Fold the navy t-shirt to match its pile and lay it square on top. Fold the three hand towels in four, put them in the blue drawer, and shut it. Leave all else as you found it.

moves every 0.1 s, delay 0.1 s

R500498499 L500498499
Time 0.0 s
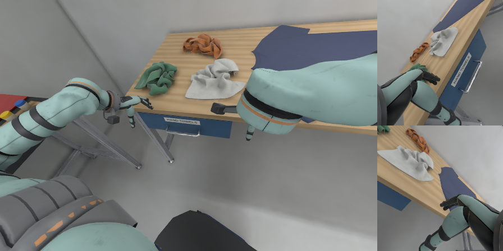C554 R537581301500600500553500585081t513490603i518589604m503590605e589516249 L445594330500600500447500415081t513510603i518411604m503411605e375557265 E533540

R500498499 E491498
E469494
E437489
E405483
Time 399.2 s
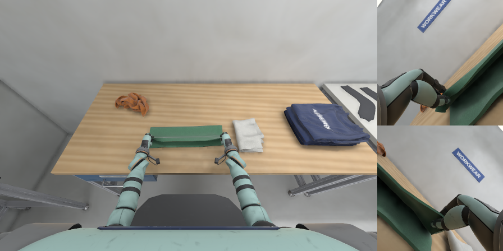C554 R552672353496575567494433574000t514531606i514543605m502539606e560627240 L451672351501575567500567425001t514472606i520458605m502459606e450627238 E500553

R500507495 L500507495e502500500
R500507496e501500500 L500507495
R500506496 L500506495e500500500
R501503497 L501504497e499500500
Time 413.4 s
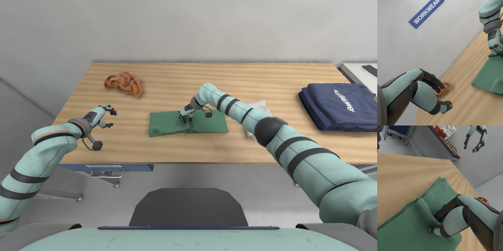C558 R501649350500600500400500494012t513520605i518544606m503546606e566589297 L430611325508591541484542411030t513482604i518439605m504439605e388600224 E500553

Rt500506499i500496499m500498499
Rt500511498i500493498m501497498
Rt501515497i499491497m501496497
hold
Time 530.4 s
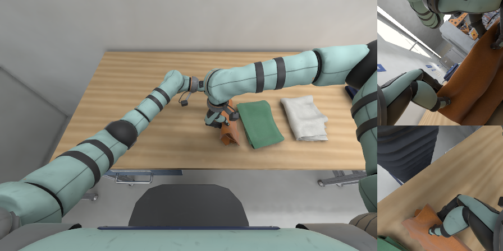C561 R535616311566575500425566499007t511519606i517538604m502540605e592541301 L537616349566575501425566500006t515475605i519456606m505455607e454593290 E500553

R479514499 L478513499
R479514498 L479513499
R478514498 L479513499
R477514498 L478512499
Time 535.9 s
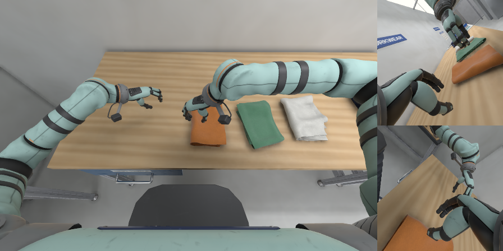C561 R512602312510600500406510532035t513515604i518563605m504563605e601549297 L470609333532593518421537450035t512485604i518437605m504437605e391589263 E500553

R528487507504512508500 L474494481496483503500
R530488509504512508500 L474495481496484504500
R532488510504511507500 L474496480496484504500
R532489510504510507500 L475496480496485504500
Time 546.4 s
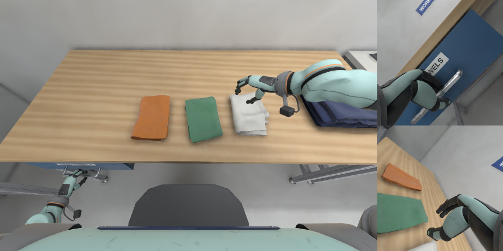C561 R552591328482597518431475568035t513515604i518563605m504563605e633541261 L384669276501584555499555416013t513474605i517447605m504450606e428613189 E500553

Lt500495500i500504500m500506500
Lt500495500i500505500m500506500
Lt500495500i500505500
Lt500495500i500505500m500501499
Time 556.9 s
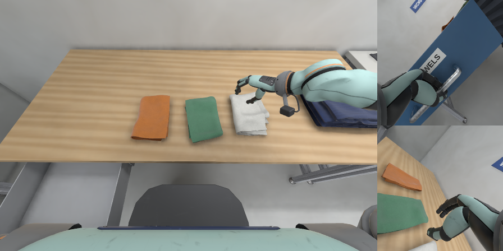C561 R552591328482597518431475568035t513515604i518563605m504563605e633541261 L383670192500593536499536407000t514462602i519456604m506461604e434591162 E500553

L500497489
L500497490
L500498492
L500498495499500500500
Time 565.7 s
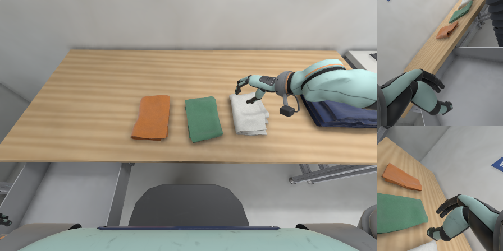C561 R552591328482597518431475568035t513515604i518563605m504563605e633541261 L372621232500600502476503403032t512483605i518439605m503438605e420586162 E500553

L498498527499502500500e479503513
L499498519499502500500e485502510
L499498509
hold
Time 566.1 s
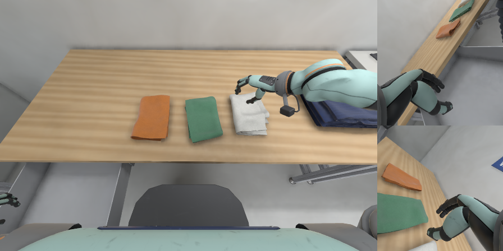C561 R552591328482597518431475568035t513515604i518563605m504563605e633541260 L371621242500600500473500404032t512483605i518439605m503438605e411586168 E500553

hold
hold
L500499500
L501498505500502500500t500505500i499494500m500495500
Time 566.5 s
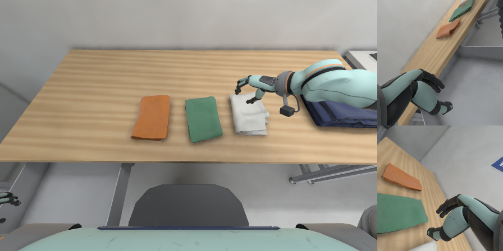C561 R552591328482597518431475568035t513515604i518563605m504563605e633541261 L371621242500600500473500404032t512483605i518439605m503438605e411587168 E500553

L502496513501504500500t500511500i499489500m500489500
L505493523501507500500i500489500
L508490533501511499500i500493500
L510489539502514499500e471501526
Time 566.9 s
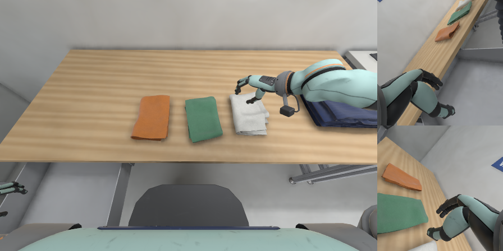C561 R552591328482597518431475568035t513515604i518563605m504563605e633541261 L373619250500600501465501406052t512493605i518428605m503429605e406586171 E500553

L511490540502514499500
L514490540502514499500
L516491539502514499500
L518492538503514499500
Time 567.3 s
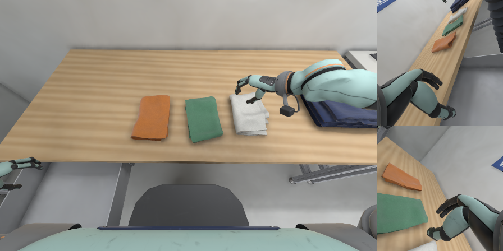C561 R552591328482597518431475568035t513515604i518563605m504563605e633541260 L378615268502600503446503416054t512494605i518427605m503427605e393586183 E500553

L519493538503515499500e481503536
L520495537502515498500e483504539
L522497536502515498500e486504539
L525498534502515498500e489504538
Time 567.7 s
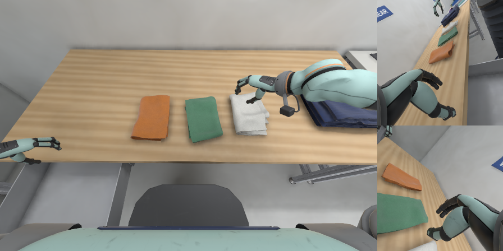C561 R552591328482597518431475568035t513515604i518563605m504563605e633541260 L387614286505600504428507431055t512494605i518427605m503427605e384586199 E500553

L528498532502514497500
L530498531502514497500
L531498529502514498500
L533498528502513498500
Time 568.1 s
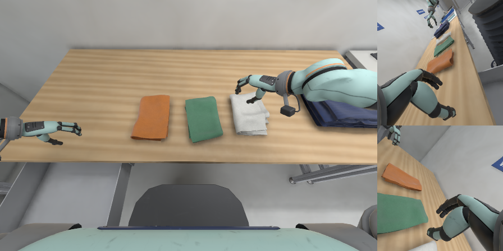C561 R552591327482597518431475568035t513515604i518563605m504563605e633540260 L400613300510599504415511449055t512494605i518427605m503427605e380587216 E500553

L534498527502513497500
L535498526502514497500e508509539
L535498525502514497500
L536499524502513497500
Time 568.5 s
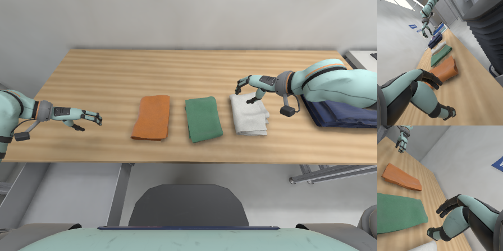C561 R552591327482597518431475568035t513515604i518563605m504563605e633541260 L415613312514599503406515468055t512494605i518427605m503427605e381589233 E500553

L536499524502512497500
L536501524502511497500
L536504523502510497500
L537507521501509497500
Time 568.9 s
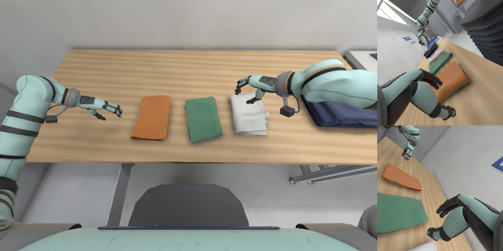C561 R552591327482597518431475568035t513515604i518563605m504563605e633541260 L430614323519598502403519486055t512494605i518427605m503427605e386591251 E500553

L537509520501509497500e528512532
L533509517501508497500
L526507512501506497500
L516504507
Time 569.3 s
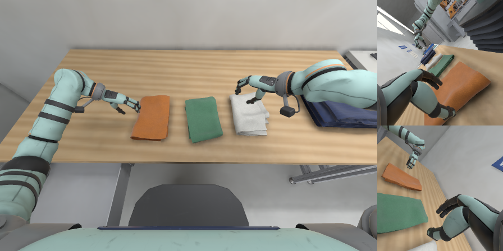C561 R552591327482597518432475568035t513515604i518563605m504563605e633540260 L445619332524597500403524499055t512494605i518427605m503427605e397595264 E500553

L506501502501501500500
hold
hold
hold
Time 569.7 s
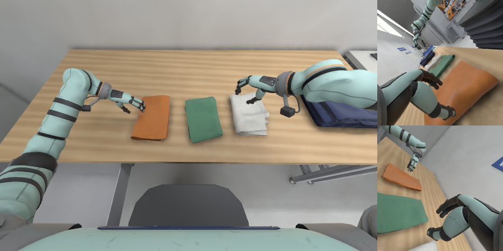C561 R552591327482597518431475568035t513515604i518563605m504563605e633540260 L448620333524597500403524501055t512494605i518427605m503427605e400596267 E500553

hold
hold
L500498498
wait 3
L500506499
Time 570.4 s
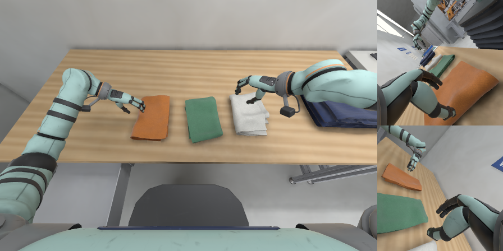C561 R552591327482597518431475568035t513515604i518563605m504563605e633540260 L448619333524597500403524501055t512494605i518427605m503427605e400596267 E500553

L501513499
L502516500
L502516500500500501500
L502515499
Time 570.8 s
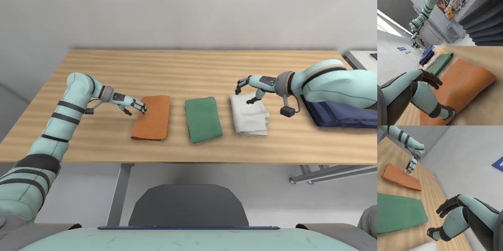C561 R552591327482597518431475568035t513515604i518563605m504563605e633540260 L448625333524597500403524501055t512494605i518427605m503427605e402598266 E500553

L501514499500500501500
L500508499
hold
hold
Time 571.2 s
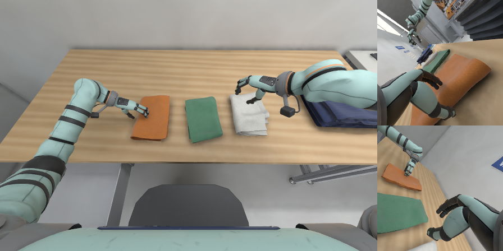C561 R552591327482597518431475568035t513515604i518563605m504563605e633540260 L449631333523597500403523501055t512494605i518427605m503427605e403600266 E500553

hold
L500500500
L501502500
L501503499
L500503499
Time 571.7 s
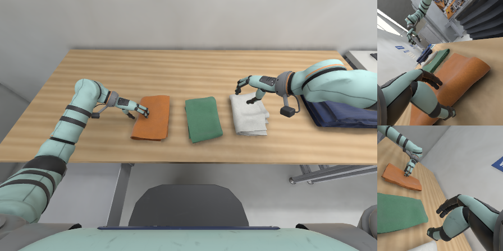C561 R552591327482597518431475568035t513515604i518563605m504563605e633540260 L449632334523597500403523501055t512494605i518427605m503427605e404600266 E500553

L500503499
L500503499
hold
L500500499
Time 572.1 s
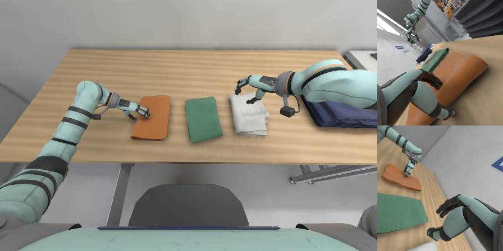C561 R552591327482597518431475568035t513515604i518563605m504563605e633540260 L449634333523597500403523501055t512494605i518427605m503427605e405601266 E500553

hold
Lm500499500
Lt500496500i500502500m500503500
Lt500494500i500505500m500505500
hold
Lt500495500i500505500m500505500
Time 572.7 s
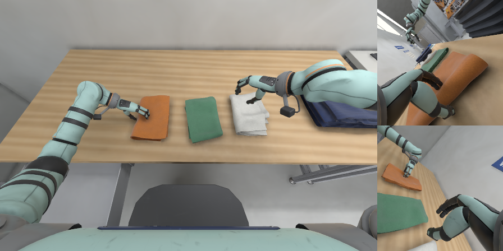C561 R552591327482597518431475568035t513515604i518563605m504563605e633541260 L449634333523597500403523501049t512491605i518429605m503430605e405601266 E500553

Lt500496500i500505500m500505500
Lt500496500i500505500m500505500
Lt500496500i500505500m500505500
Lt500496500i500505500m500505500
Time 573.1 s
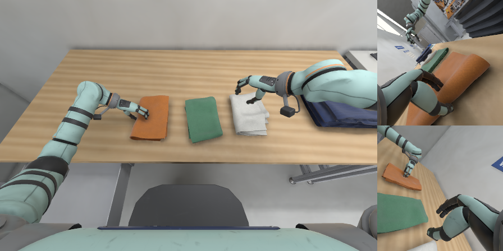C561 R552591327482597518431475568035t513515604i518563605m504563605e633541260 L449634333523597500403523501040t512486605i518434606m503434605e405601266 E500553

Lt500496500i500505500m500506500
Lt500496500i500506500m500506500
Lt500495500i500506500m500506500
Li500507500m500506500
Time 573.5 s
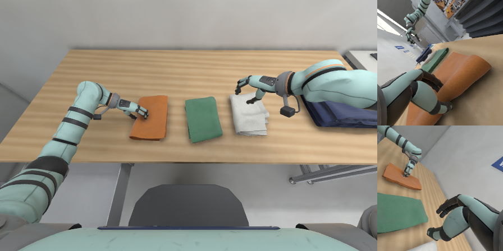C561 R552591327482597518431475568035t513515604i518563605m504563605e633541260 L449634334523597500403523501033t513483605i518438606m503438606e405601266 E500553

Lt500495499i500507499m500507499
Lt500495499i500508499m500507499
Lt500494500i500508499m500507499
Lt500495500m500507499
